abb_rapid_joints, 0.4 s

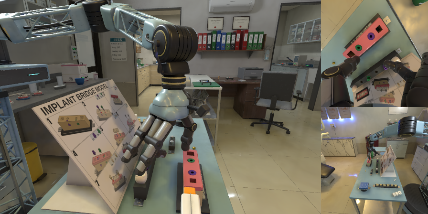R joints -30 78 -68 80 72 71 83, 847 -66 970, -1 -1 -100, -60 -80 1, 65, tips 0 -53 176, 30 125 157, 0 35 163, -30 125 157. Torso joints 651. Camera 917 -481 1224, -23 93 -29, 97 23 -1
MoveAbsJ [-30.4,77.6,-68.2,79.7,72.3,71.3,83.0], vmax, fine, tool0;
g_MoveTo 64.6;
Set_thumb [0.0,-53.4,176.1];
Set_index [30.3,124.6,156.8];
Set_middle [0.0,34.5,162.8];
Set_ring [-30.3,124.8,156.9];
Set_torso [650.6];

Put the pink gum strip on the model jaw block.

MoveAbsJ [-31.8,75.2,-66.2,85.0,71.5,68.1,55.1], vmax, fine, tool0;
g_MoveTo 38.3;
Set_thumb [0.0,-35.9,158.7];
Set_index [30.3,124.6,156.7];
Set_middle [0.0,24.2,159.7];
Set_ring [-30.3,125.0,157.3];
